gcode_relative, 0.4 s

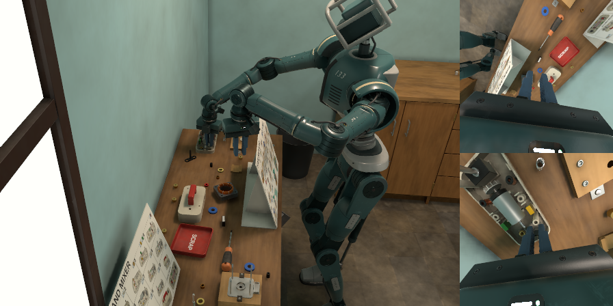R 576 -264 41, 0 -2 -100, -88 48 0, 10. L 500 296 370, 0 -1 -100, 98 18 0, 16. Base. Camera 654 1619 1275, -8 -82 -56, -100 8 2

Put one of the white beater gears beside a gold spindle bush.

T1 G91 G1 X0.0 Y0.0 Z0.0 A0.0 B0.0 C0.0 S20.4
